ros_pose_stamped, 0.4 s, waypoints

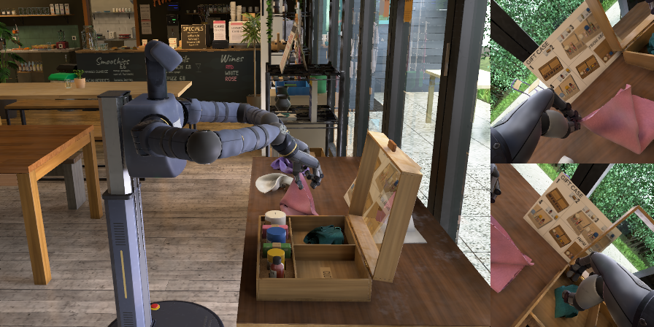R 582 -188 184, 6 2 -100, 96 27 6, 26, tips 15 26 124, 24 68 125, 6 67 125, -10 40 66, -22 40 60. L 575 100 148, 11 -2 -99, -98 15 -11, 0, tips 15 -37 126, 25 -48 125, 6 -54 127, -10 -43 56, -22 -41 51. Base. Camera 470 -1740 743, -6 95 -30, 100 6 -2
right_pose: {position: {x: 0.5819, y: -0.1877, z: 0.1841}, orientation: {x: 0.605, y: 0.796, z: 0.024, w: 0.017}}
right_gripper: {position: 0.0262}
right_thumb: {thumb_x: 0.0152, thumb_y: 0.0262, thumb_z: 0.1245}
right_index: {index_x: 0.0236, index_y: 0.0677, index_z: 0.1252}
right_middle: {middle_x: 0.0063, middle_y: 0.0671, middle_z: 0.1253}
right_ring: {ring_x: -0.0099, ring_y: 0.0404, ring_z: 0.0660}
right_little: {little_x: -0.0215, little_y: 0.0396, little_z: 0.0596}
left_pose: {position: {x: 0.5754, y: 0.1001, z: 0.1482}, orientation: {x: -0.651, y: 0.757, z: -0.041, w: 0.036}}
left_gripper: {position: 0.0000}
left_thumb: {thumb_x: 0.0151, thumb_y: -0.0373, thumb_z: 0.1257}
left_index: {index_x: 0.0247, index_y: -0.0479, index_z: 0.1250}
left_middle: {middle_x: 0.0063, middle_y: -0.0538, middle_z: 0.1274}
left_ring: {ring_x: -0.0103, ring_y: -0.0431, ring_z: 0.0561}
left_little: {little_x: -0.0217, little_y: -0.0415, little_z: 0.0513}
base: {forward: 0.0000, left: 0.0000, turn_left: 0.000}

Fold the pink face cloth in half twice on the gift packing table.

right_pose: {position: {x: 0.5819, y: -0.1876, z: 0.1843}, orientation: {x: 0.605, y: 0.796, z: 0.024, w: 0.017}}
right_gripper: {position: 0.0261}
right_thumb: {thumb_x: 0.0152, thumb_y: 0.0259, thumb_z: 0.1245}
right_index: {index_x: 0.0237, index_y: 0.0682, index_z: 0.1252}
right_middle: {middle_x: 0.0066, middle_y: 0.0668, middle_z: 0.1258}
right_ring: {ring_x: -0.0100, ring_y: 0.0404, ring_z: 0.0656}
right_little: {little_x: -0.0214, little_y: 0.0396, little_z: 0.0597}
left_pose: {position: {x: 0.5512, y: 0.0971, z: 0.1613}, orientation: {x: -0.698, y: 0.712, z: -0.050, w: 0.051}}
left_thumb: {thumb_x: 0.0174, thumb_y: -0.0632, thumb_z: 0.1158}
left_index: {index_x: 0.0206, index_y: -0.0381, index_z: 0.1210}
left_middle: {middle_x: 0.0049, middle_y: -0.0397, middle_z: 0.1201}
left_ring: {ring_x: -0.0105, ring_y: -0.0435, ring_z: 0.0558}
left_little: {little_x: -0.0213, little_y: -0.0414, little_z: 0.0513}
